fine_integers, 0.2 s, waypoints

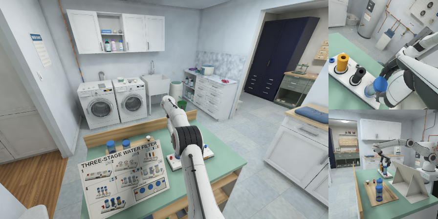R 653 -95 1018, 0 -1 -100, -97 -26 0, 49, tips 21 30 176, 34 101 178, 9 100 178, -15 61 80, -31 59 73. Base. Camera 32 138 1644, 86 -18 -48, -20 -98 0
65262,-9459,101827,24893,-19073,44,4946,2147,3002,17650,3369,10142,17824,898,10013,17777,-1462,6120,7950,-3127,5947,7255,0,0,0

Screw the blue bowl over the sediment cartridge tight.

65310,-9486,101596,24337,-19976,-15,4856,2147,2902,17650,3369,10242,17824,898,10112,17777,-1496,6169,7909,-3061,5937,7257,-6,7,-1
